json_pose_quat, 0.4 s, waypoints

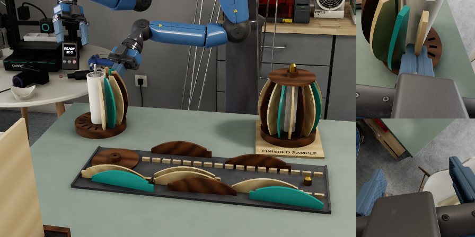R 549 22 1072, 3 53 -84, 85 43 31, 94. L 469 254 991, 64 55 -54, 65 -76 0, 5. Base. Camera 755 1780 1593, -28 -85 -43, -94 33 -2
{"right": {"position": [0.549, 0.022, 1.072], "rotation": [0.121, -0.470, -0.838, -0.251], "gripper": 0.094}, "left": {"position": [0.469, 0.254, 0.991], "rotation": [0.165, -0.823, -0.307, -0.449], "gripper": 0.005}, "base": [0.000, 0.000, 0.000]}

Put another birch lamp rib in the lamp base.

{"right": {"position": [0.549, 0.023, 1.072], "rotation": [0.121, -0.470, -0.838, -0.250]}, "left": {"position": [0.459, 0.269, 0.989], "rotation": [0.109, -0.856, -0.198, -0.466], "gripper": 0.000}}
